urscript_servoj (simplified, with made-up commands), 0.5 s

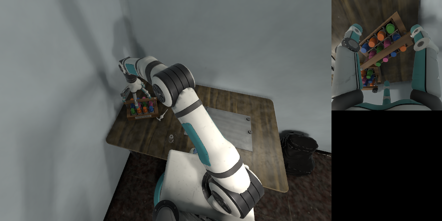R joints -48 55 66 0 59 28, 513 506 200, 0 0 -100, 94 35 0, 158, tips 0 -91 146, 85 -28 147, 53 72 147, -53 73 147, -85 -28 147. Torso joints 742. Base. Camera 9 204 923, 51 10 -86, 20 -98 0
servoj([-0.8392, 0.9582, 1.1588, 0.0005, 1.0265, 0.4863])
rq_move(0)
set_thumb([0.000, -0.091, 0.146])
set_index([0.085, -0.028, 0.147])
set_middle([0.053, 0.072, 0.147])
set_ring([-0.053, 0.073, 0.147])
set_little([-0.085, -0.028, 0.147])
set_torso([0.742])
set_base([0.000, 0.000, 0.0000])

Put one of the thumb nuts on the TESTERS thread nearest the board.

servoj([-0.7580, 0.7665, 1.4537, -0.0021, 0.9161, 0.2972])
rq_move(45)
set_thumb([0.000, -0.073, 0.147])
set_index([0.068, -0.022, 0.147])
set_middle([0.042, 0.058, 0.147])
set_ring([-0.042, 0.057, 0.147])
set_little([-0.068, -0.022, 0.147])
set_base([0.000, 0.000, 0.0001])
